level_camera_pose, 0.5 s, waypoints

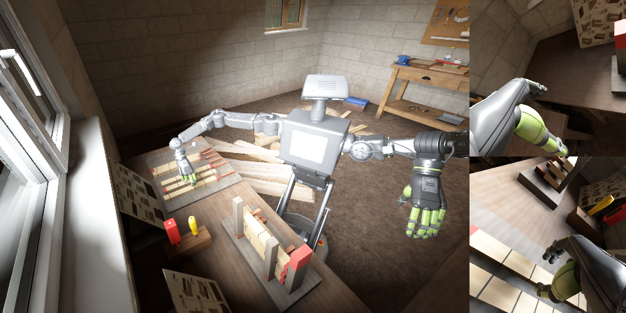R -276 816 899, 0 100 -1, 51 -1 -86, 43, tips 15 18 124, 24 76 125, 7 76 125, -10 40 66, -21 39 60. L 489 534 408, 0 100 0, 32 0 95, 96, tips 15 12 123, 21 -106 124, 4 -106 125, -13 -107 122, -28 -104 102. Base. Camera 896, -2 59 81, 100 3 0
R431704475500600499551499414043t500500500i500500500m500500500r500500500l500500500 L622634352500600500532500595096t500500500i500500500m500500500r500500500l500500500 B500500500

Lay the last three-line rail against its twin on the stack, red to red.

R432714474501600499552499414043r500501499
